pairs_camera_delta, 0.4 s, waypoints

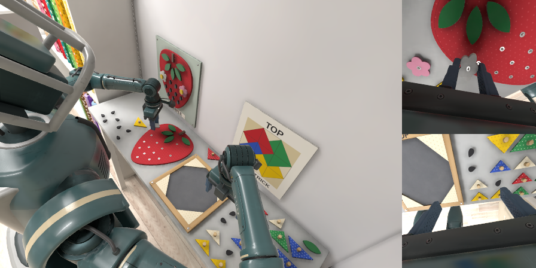R 68 202 623, -9 70 70, 72 54 -45, 110. L -222 -44 991, -10 71 70, -22 67 -71, 32. Base. Camera 742, 9 -71 -70

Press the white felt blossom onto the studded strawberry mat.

R: position x=+0 y=+0 z=+0 | L: position x=-16 y=+33 z=+1 rotation rx=+0.2 ry=-0.5 rz=-0.7 grip=-9 | base forward=+0 left=+0 turn_left=+0.0
